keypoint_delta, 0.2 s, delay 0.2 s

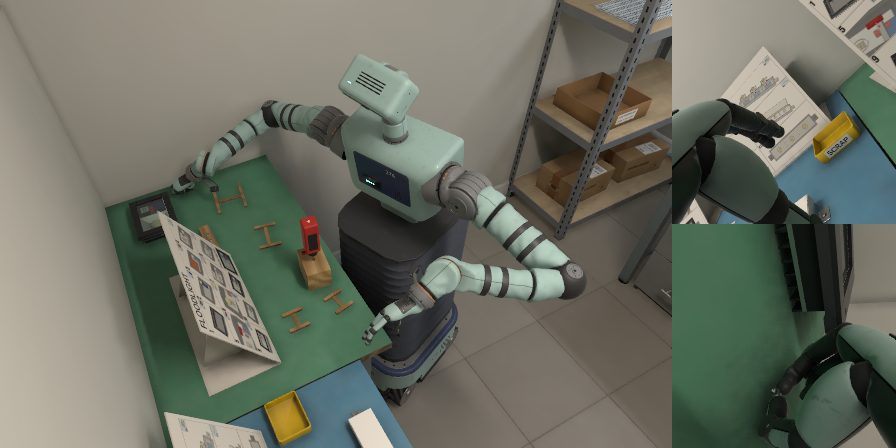R -587 1163 1326, -22 84 50, -91 0 -40, 0, tips 14 30 90, 16 46 91, 6 37 56. L 66 1017 637, -38 89 -24, 74 45 50, 81, tips 13 10 103, 18 -89 104, 3 -89 105. Base. Camera 1165, -3 71 70, 100 4 0

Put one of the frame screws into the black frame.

R524500460517501501507501502t501502499i500497499 L500500500t500500500 B500500500
